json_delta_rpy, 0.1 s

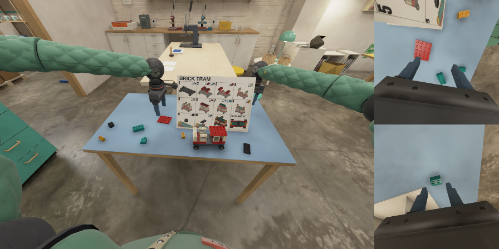R 898 -331 65, -24 3 -97, -11 -99 0, 46. L 677 208 135, 0 0 -100, -99 11 0, 78. Base. Head 6 43. Camera 146 9 540, 72 8 -69, 11 -99 0

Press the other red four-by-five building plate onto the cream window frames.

{"left": {"position": {"x": 13.0, "y": 4.6, "z": -5.7}, "rotation": {"roll": 0.0, "pitch": -0.1, "yaw": -0.5}}}
